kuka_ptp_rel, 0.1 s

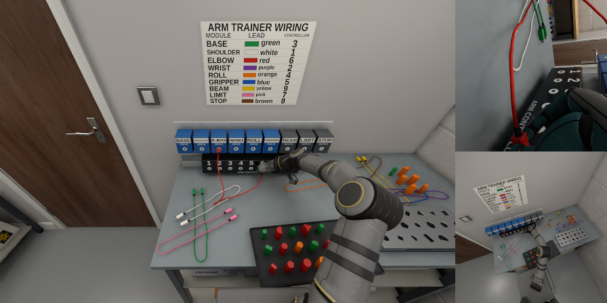R joints 41 49 39 83 28 39 -139, 615 -7 61, 57 0 -82, 0 100 0, 2, tips 15 29 104, 14 49 105, 5 38 53. Torso joints 534. Base. Camera 24 158 667, 77 -1 -63, -1 -100 0

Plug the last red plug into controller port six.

PTP_REL {A1 -0.06, A2 0.13, A3 -0.08, A4 -0.29, A5 -0.07, A6 0.16, A7 0.05}
GRIP(0.5)
